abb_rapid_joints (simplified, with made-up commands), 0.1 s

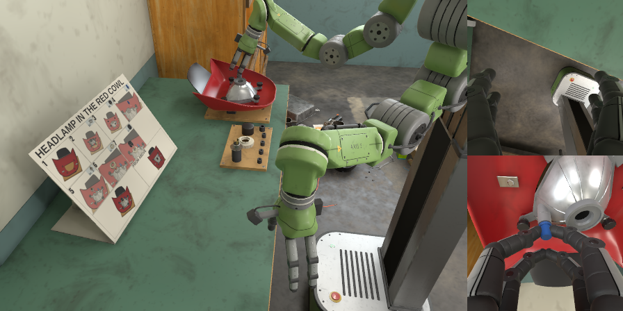R joints 24 16 24 76 156 116 28, 616 -366 113, 42 9 -91, -8 100 6, 6, tips 18 -10 144, 18 12 146, -18 5 145, -18 -4 145. L joints 48 -16 79 48 57 -143 120, 361 507 125, 0 0 -100, 36 -93 0, 126, tips 18 74 147, 18 -74 147, -18 -74 147, -18 74 147. Torso joints 785. Base. Camera 387 979 730, 14 -78 -61, -99 -17 -2
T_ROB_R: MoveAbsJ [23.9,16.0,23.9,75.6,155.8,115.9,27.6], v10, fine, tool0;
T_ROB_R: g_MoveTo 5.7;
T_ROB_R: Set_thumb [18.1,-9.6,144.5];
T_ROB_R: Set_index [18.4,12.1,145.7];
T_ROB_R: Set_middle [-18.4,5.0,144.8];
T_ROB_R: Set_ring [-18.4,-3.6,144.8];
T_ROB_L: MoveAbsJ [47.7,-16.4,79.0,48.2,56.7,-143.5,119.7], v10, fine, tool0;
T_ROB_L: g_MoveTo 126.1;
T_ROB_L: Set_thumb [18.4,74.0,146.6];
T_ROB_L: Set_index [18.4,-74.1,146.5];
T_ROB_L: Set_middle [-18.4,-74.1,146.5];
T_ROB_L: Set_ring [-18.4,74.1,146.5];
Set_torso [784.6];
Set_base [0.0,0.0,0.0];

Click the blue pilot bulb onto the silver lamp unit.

T_ROB_R: MoveAbsJ [23.9,15.3,24.1,76.2,156.0,115.9,27.7], v30, fine, tool0;
T_ROB_R: g_MoveTo 0.0;
T_ROB_R: Set_thumb [18.5,27.3,117.7];
T_ROB_R: Set_index [18.4,-40.0,99.1];
T_ROB_R: Set_middle [-18.4,-42.0,99.1];
T_ROB_R: Set_ring [-18.4,43.2,98.9];
T_ROB_L: MoveAbsJ [47.8,-16.4,79.2,48.1,56.8,-143.6,119.8], v20, fine, tool0;
Set_base [0.1,0.0,0.0];
